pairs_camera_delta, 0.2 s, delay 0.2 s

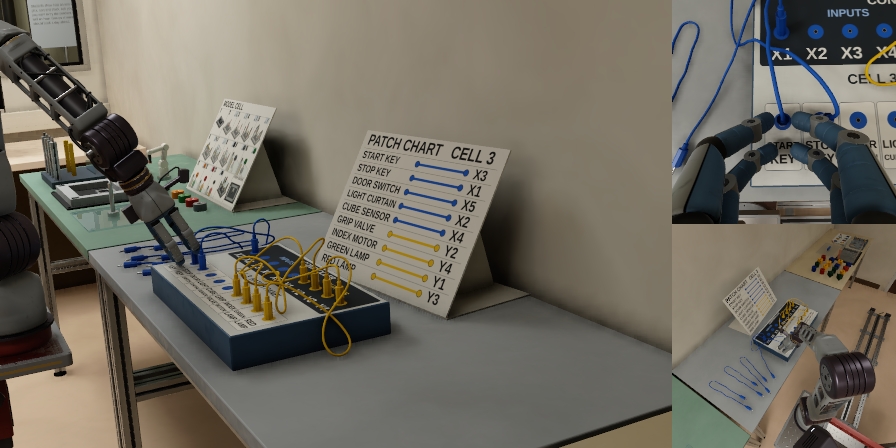R -288 51 1680, 46 79 40, 44 18 -88, 15, tips 19 -16 147, 18 15 146, -18 14 146, -18 -15 146. Base. Camera 510, -6 -97 -23

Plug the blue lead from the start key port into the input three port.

position x=-4 y=-21 z=-6 rotation rx=-0.5 ry=+0.0 rz=+2.0 grip=+3 thumb thumb_x=+0 thumb_y=-1 thumb_z=+0 index index_x=+0 index_y=+2 index_z=+0 middle middle_x=+0 middle_y=+2 middle_z=+0 ring ring_x=+0 ring_y=-2 ring_z=+0 | base forward=+0 left=+0 turn_left=+0.0
